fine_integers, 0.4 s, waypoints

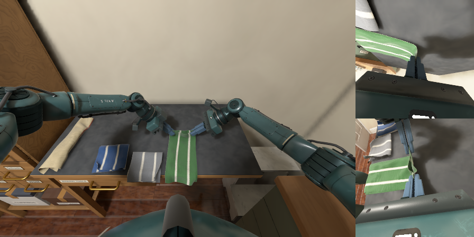R 551 -69 901, -2 77 -64, 100 2 -1, 3. L 549 28 905, 0 -64 -77, 100 0 0, 3. Base. Head 0 42. Camera 113 0 1380, 74 0 -67, 0 -100 0
55089,-6928,90108,-16886,-17077,-7775,285,54901,2812,90491,18198,18195,-6646,294,0,0,0,11,7346

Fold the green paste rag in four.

55363,-6947,90124,-16911,-17075,-7794,435,55145,2843,90510,18189,18194,-6621,439,-3,4,0,4,7346
